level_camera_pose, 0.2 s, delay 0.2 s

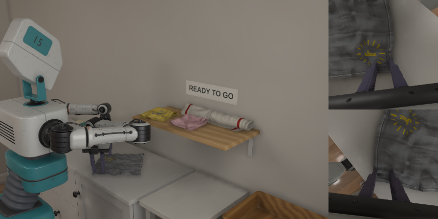R -335 781 1556, 0 99 14, 100 0 0, 34. L -329 782 1747, 0 99 -14, -100 0 0, 34. Base. Camera 839, 0 29 96, 100 1 0
R416695639500599514600500500034 L418695687500599486400500500034 B500500500

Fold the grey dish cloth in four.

R416697639 L418697687
